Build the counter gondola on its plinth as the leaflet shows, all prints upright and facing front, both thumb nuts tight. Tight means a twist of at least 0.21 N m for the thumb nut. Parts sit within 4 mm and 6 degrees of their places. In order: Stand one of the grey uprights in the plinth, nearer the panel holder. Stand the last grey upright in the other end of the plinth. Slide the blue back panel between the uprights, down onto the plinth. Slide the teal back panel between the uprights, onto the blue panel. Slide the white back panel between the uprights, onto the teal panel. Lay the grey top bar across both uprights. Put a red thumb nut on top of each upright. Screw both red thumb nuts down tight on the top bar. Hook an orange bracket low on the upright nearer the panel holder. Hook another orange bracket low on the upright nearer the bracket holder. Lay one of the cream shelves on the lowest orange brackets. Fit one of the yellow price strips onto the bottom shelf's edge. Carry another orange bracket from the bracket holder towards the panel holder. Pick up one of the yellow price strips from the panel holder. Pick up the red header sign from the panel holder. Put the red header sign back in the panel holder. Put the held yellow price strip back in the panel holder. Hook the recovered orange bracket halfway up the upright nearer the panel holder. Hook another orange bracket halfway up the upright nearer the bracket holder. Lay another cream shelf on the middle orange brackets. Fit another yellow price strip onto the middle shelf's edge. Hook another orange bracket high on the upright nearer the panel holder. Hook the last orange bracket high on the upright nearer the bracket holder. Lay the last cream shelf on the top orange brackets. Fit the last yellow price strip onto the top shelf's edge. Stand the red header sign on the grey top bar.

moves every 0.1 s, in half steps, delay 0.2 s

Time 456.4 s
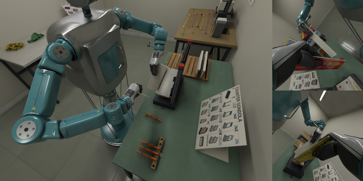C547 R496625368535578552543437565000t516538624i525553626m507552625e404599305 L524629411511599488543506590000t515461624i524447626m507446625e533600505

B478557483
B477560483
B476562483
B475563482
B474565481
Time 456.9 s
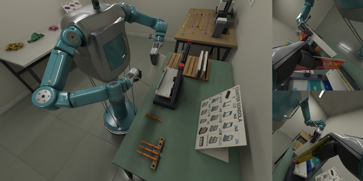C547 R497625396538578550547437562000t516538624i525553626m507552625e401599342 L528629438510599487548506588000t515461624i524447626m507446625e542600533

B474566481
B474566481
Rt501518492i498493497 B475566481
B475566482
B475564482
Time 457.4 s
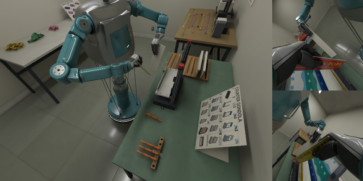C547 R500625434542578547552437558000t516538624i525553625m507552625e400599384 L534629473509599486555506583000t515461624i524447626m507446625e555600564

B475563482
B476561483
B477558484
B479555484
B480552485
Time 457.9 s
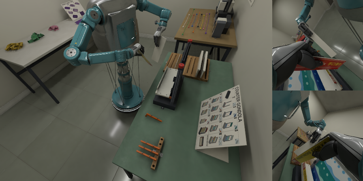C547 R505625464544578544555437555000t516538624i525553625m507552625e402599423 L541629500508599486560506580000t515461624i524447626m507446625e569600592

B481548487
B482543488
B484539489
B486535490
B489530491
